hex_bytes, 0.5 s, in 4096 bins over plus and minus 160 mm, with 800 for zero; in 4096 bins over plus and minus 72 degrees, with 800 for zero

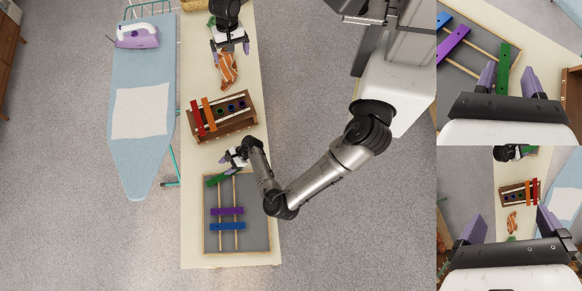R -111 883 685, -3 97 -26, -96 -10 -27, 94. L -207 1377 444, -76 55 -35, -42 0 91, 50. Base. Camera 1483, -16 92 37, 99 17 0

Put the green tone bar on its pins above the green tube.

80080080080080080000072A7B988E82F8137DE77A800800800
